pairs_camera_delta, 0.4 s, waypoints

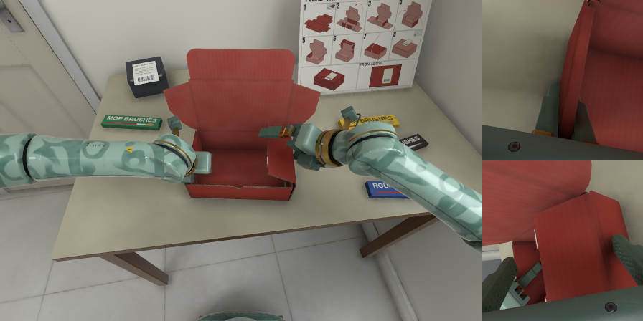R 96 -36 551, -55 -9 83, 74 40 53, 110. L -120 11 627, 3 7 100, 100 2 -4, 9. Base. Head 0 55. Camera 543, 0 -58 -82

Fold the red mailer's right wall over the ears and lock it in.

R: position x=+7 y=+2 z=+4 rotation rx=+0.0 ry=-3.4 rz=+2.5 grip=-13 | L: position x=+0 y=+2 z=+7 rotation rx=+1.6 ry=-0.2 rz=-0.3 grip=-1 | base forward=+0 left=+0 turn_left=+0.0 | head pan=+0.2 tilt=+0.0
